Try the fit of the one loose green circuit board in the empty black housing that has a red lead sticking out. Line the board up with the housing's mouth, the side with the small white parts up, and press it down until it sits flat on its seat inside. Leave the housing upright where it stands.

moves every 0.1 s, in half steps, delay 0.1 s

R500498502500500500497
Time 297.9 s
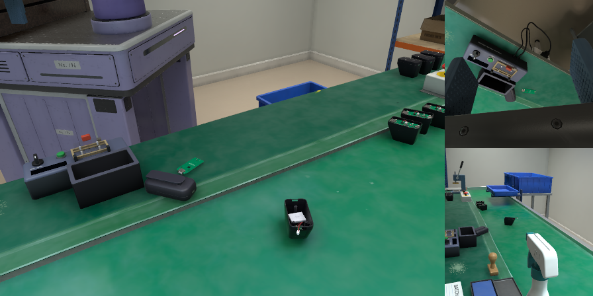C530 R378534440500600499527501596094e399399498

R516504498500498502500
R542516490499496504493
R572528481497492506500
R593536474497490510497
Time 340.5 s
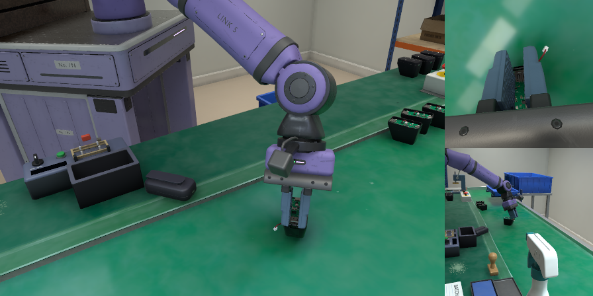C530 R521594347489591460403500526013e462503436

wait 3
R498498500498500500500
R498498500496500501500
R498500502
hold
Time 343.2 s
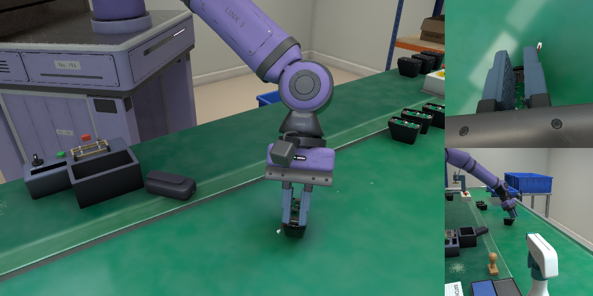C530 R521593347487586451403500526013e464499437

hold
hold
hold
hold
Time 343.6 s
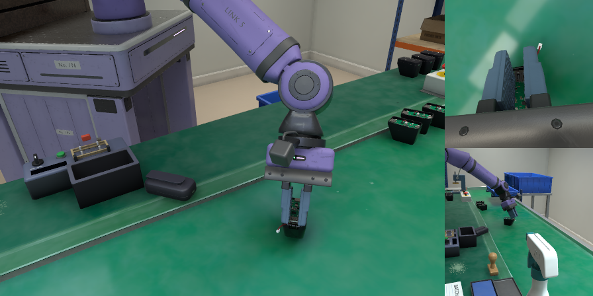C530 R521593347487586451403500526013e464499437

R500496502504500499500
R498496502510500498500
R498498500509500497500
R498498500
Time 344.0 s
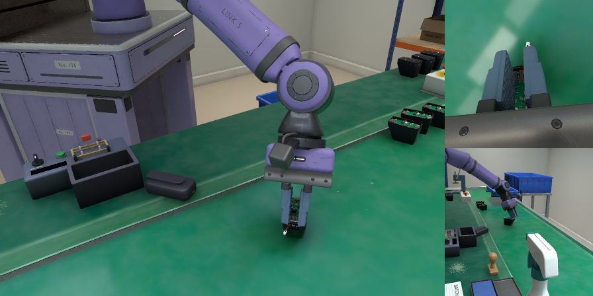C530 R521593347488589456403500526013e463500436

R500496500496500499500
R500494502494500501500
R499494504493500503500
R500496502491500503500
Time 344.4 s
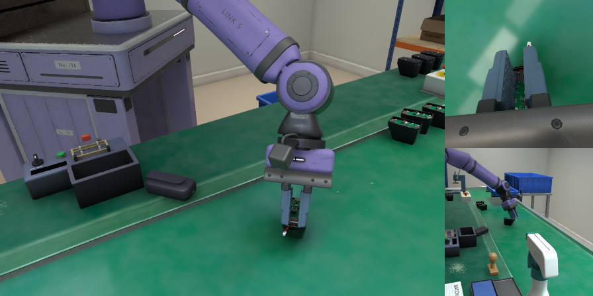C530 R521593347487587453403500526013e464499437

R498496502492500501500
R500496502494500501500
R498496502
hold
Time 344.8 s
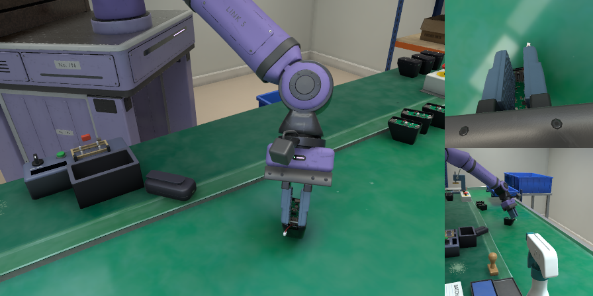C530 R521593347486585449403500526013e465498437

hold
hold
hold
hold
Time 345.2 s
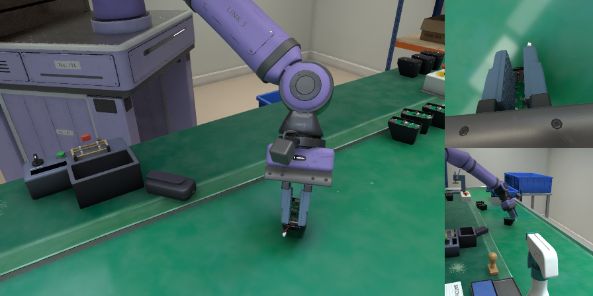C530 R521593347486585449403500526013e465498437

hold
R500492502502500498500
R499490504506500499500
R500486502506500499500e489506494
R500488500
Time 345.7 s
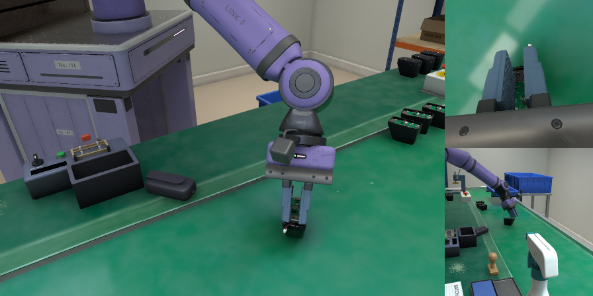C530 R521592347487587452403500526013e463498437

R502490498502500498500
R508494499
R506500501
R504504503
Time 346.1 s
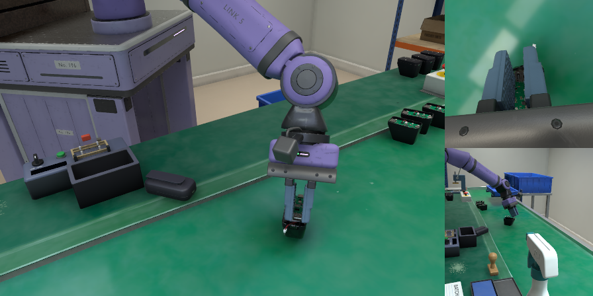C530 R523591346487587453403500526013e464500437

R500502500
R500502502
hold
hold
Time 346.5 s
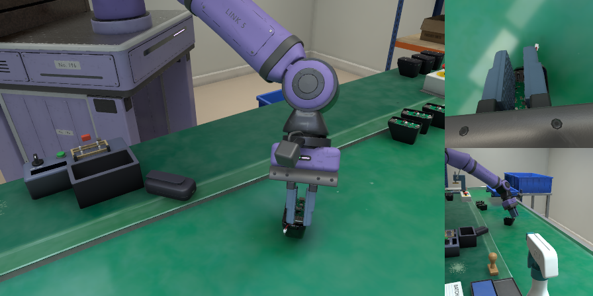C530 R523592346488587453403500526013e464501437

R498496502
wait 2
R498496502
R496496501
R494496501
R493498503
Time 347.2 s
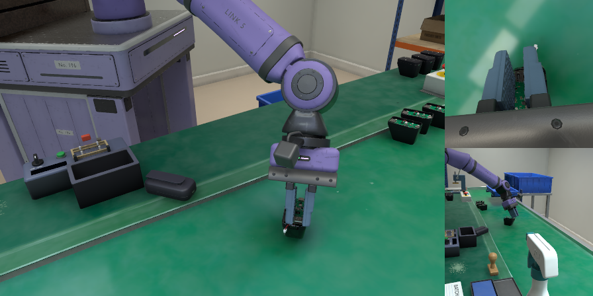C530 R522592346488587453403500526013e464501437

hold
R495496503
hold
R495496503
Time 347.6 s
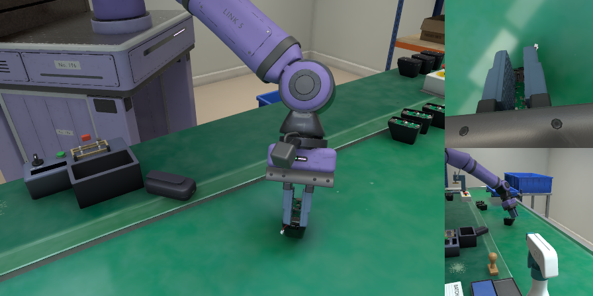C530 R521593346487587453403500526013e463500436

R495496503498500500500
R495496503496500501500
R499496504496500501500
R500498502494500501500
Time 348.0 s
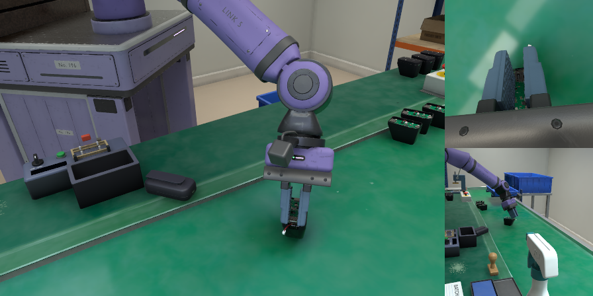C530 R521593347487586451403500526013e463499437

R498498502494500501500
R499498504494500501500
hold
hold
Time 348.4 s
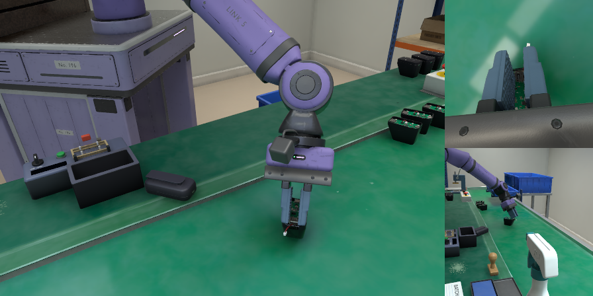C530 R521593347486584448403500526013e464498437

hold
R498496502
hold
hold
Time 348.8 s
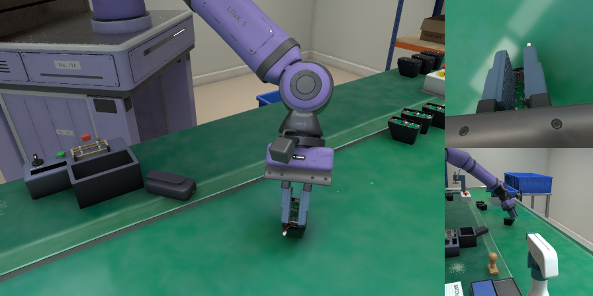C530 R521593347486584448403500526013e464498437

hold
hold
R500494502504500499500
R500492500509500497500
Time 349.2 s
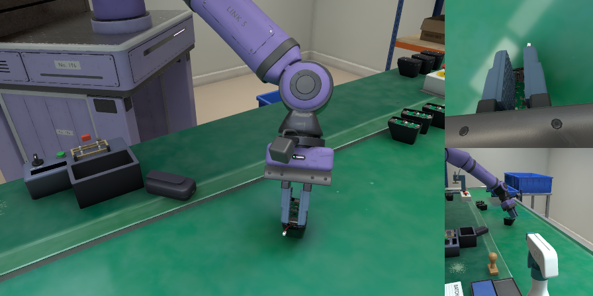C530 R521593347487585449403500526013e464498437

R502494498509500497500
R504496501506500499500
R506498501
R506498501502500500500
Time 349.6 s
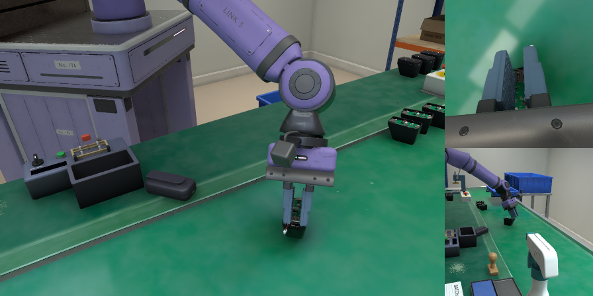C530 R522592346487587453403500526013e464500437

hold
R500500502
hold
hold
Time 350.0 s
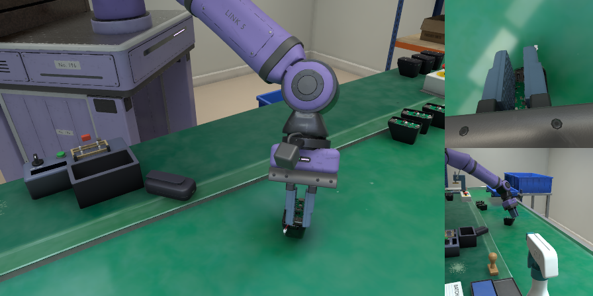C530 R523593346487588454403500526013e464502437

hold
hold
hold
hold
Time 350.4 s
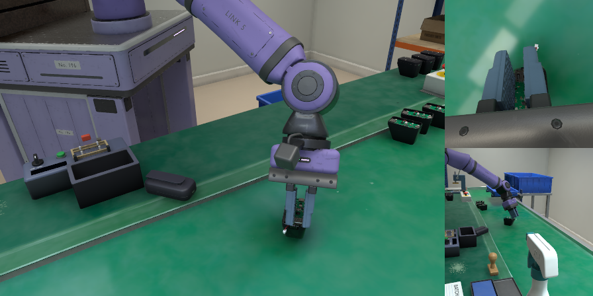C530 R522593346487588454403500526013e464502437

hold
hold
R498496502
R496496501
R495496503
